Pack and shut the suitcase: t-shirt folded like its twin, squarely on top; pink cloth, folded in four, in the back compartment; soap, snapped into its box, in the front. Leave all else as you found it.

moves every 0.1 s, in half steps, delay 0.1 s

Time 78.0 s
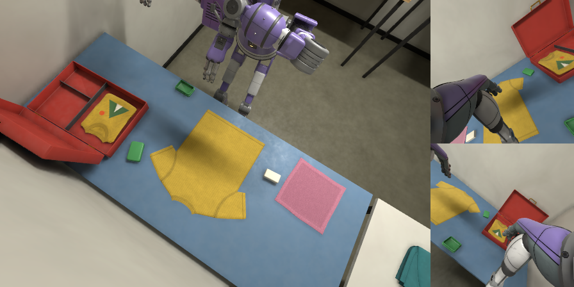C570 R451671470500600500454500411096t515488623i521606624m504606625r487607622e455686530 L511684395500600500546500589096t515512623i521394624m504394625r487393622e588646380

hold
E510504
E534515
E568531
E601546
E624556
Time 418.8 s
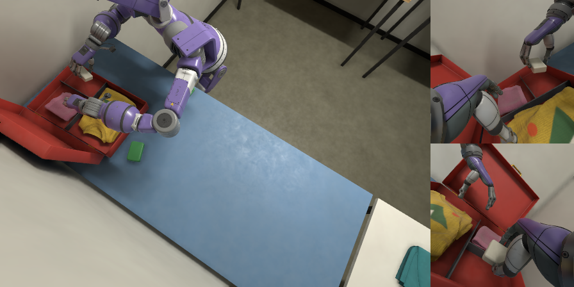C570 R354746423466591474446459426040t515517624i521572625m504572625r487572622e386743523 L366742373476596512587527460086t515504624i521403625m504403625r487403622e470700338

L579500459497490489500e573484487
L579502452498490487500e571486491
L579504447498490487500e574488495
L575506445500490487500e569492499
L573508442502490488500e567494502
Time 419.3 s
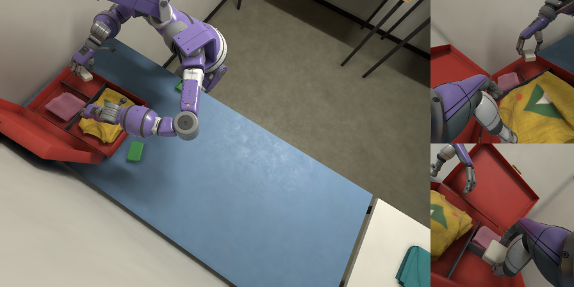C570 R354746423466591475446459426040t515517624i521572625m504572625r487572622e386743523 L387742361484598507593517467086t515504624i521403625m504403625r487403622e489696334

L573514437502488488500e563494505
L571516436500488487500
L568518437500490487500
L564520441501492489500
L558526447500492491500
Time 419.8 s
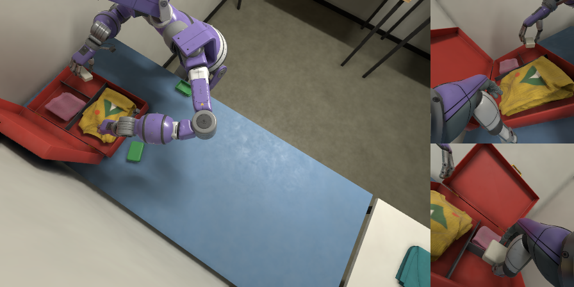C570 R354746423466591474446459426040t515517624i521572625m504572625r487572622e386743523 L406746345494600507597507476086t515504624i521403625m504403625r487403622e505695336

L555530453499492490500
L545536463499494493500
L536540472498496495500
L525536479500496496500
L518526485
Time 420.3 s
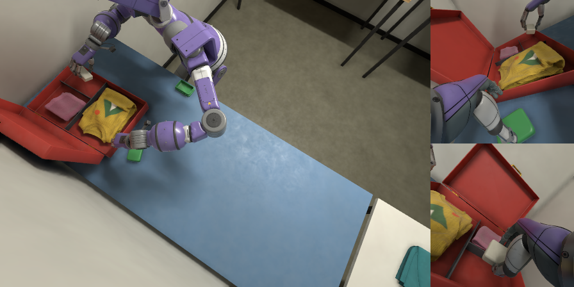C570 R354746423466591475446459426040t515517624i521572625m504572625r487572622e386743523 L419754335500600507598501482086t515504624i521403625m504403625r487403622e514695338

L508516493
L504506497498500499500
hold
hold
L500506500t500497500i500503500m500503500r500503500
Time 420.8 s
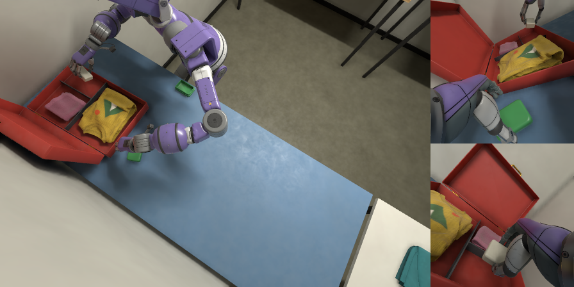C570 R354746423466591475446459426040t515517624i521572625m504572625r487572622e386743523 L422758332502600507599499483086t515504624i521403625m504403625r487403622e515696338

L500512500t500493501i500504501m500502500
L500520500t500498500i500502500m500502500r500502500
L500522500t500494500i500505500m500502500
L500526500t500502499i500500499m500501500
L500526500i500499500
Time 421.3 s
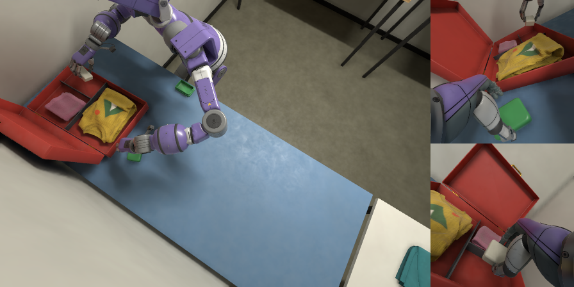C570 R354746423466591475446459426040t515517624i521572625m504572625r487572622e386743523 L422761333502600507599499483078t515499625i521407625m504406625r487405622e514697338

L500528500
L500526500
L500526500e492504498
L500526500e492502498
L498520499501500503500e492504498
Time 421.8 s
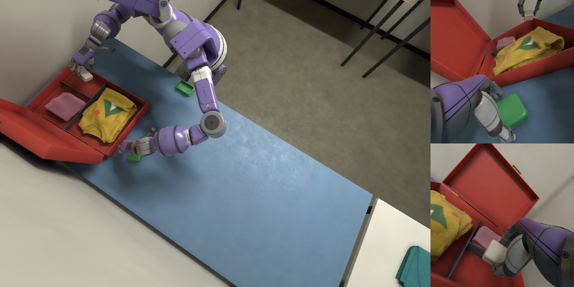C570 R354746423466591475446459426040t515517624i521572625m504572625r487572622e386743523 L422768333502600507599499483080t515501624i521406625m504406625r487405622e513699338

L500516500
hold
hold
hold
Lt500492500i500505500m500506500r500506500
Lt500487500i500511500m500511500r500511500
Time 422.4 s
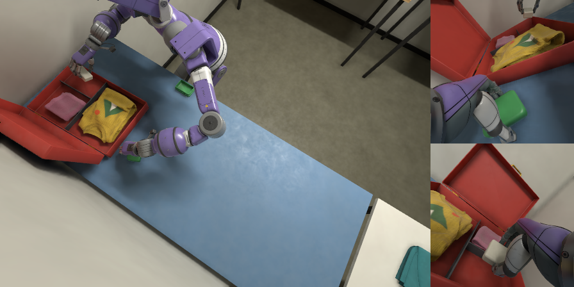C570 R354746423466591475446459427040t515517624i521572625m504572625r487572622e386743523 L421771332501600507599501483080t515501624i521406625m504406625r487405622e512699338

Lt500487500i500512500m500512500r500512500
Lt500494500i500505500m500505500r500505500
Li500501500m500499500r500504500
Lt500489500i500503500m500501500r500501500
Lt500482499i500507500m500503500
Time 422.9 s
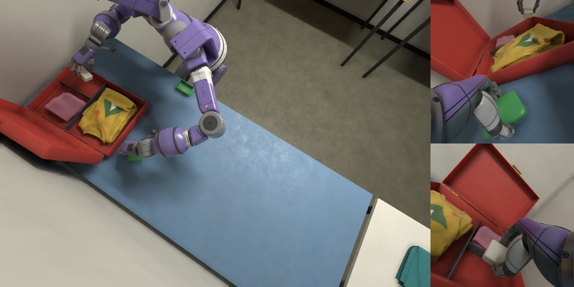C570 R354746423466591475446459426040t515517624i521572625m504572625r487572622e386743523 L421771332501600507599501483063t515493624i521415625m504415625r487416622e512699338

Lt500481499i500509500m500505500r500502500
Rt501518497m500494498 Lt500481498i500510499m500506499
Li500511499m500507499
hold
hold
hold
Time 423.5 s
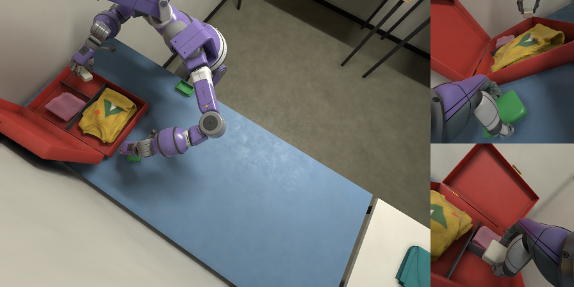C570 R354746423466591475446459426040t516517624i521572625m504572625r487572621e386743523 L421771332501600507599501483061t515490624i521415625m504415625r487415622e512699338

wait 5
L501490498
L503478499
L503462499
Rt499519497i500490498 L503452499500502500500
L501446498
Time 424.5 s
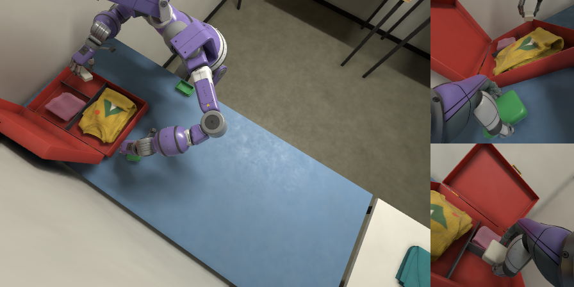C570 R354746423466591475446459426040t516517624i521572625m504572625r487572621e386743523 L422766332501600507599501483061t515490624i521415625m504415625r487415622e514698338

L501448498501498498500
L498454504500492500500
L498464508500488500500
L495468513500482500500
L493470517500478500500
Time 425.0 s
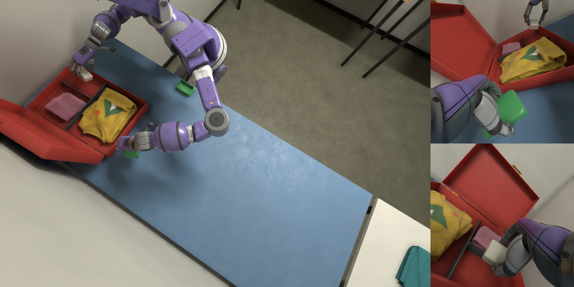C570 R354746423466591475446459426040t515517625i521572625m504572625r487572621e386743523 L422754333501600507599500488061t515490624i521415625m504415625r487415622e516695339

L490474526500474500500
L489474533500470500500
L487478541500466500500
L483480543500464500500
L480484549502464501500
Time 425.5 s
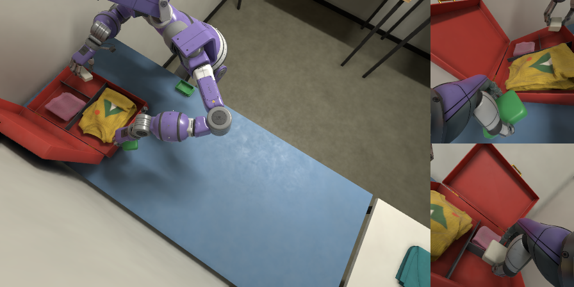C570 R354746423466591475446459426040t515517625i521572625m504572625r487572621e386743523 L419748341499600506599500514061t515490624i521415625m504415625r487415622e518693339

L479486555502464501500e471496491
L479490555500468500500e466496488
L480492549500474500500t499482498r501503500
L484498537501480498500
L489498528503486499500
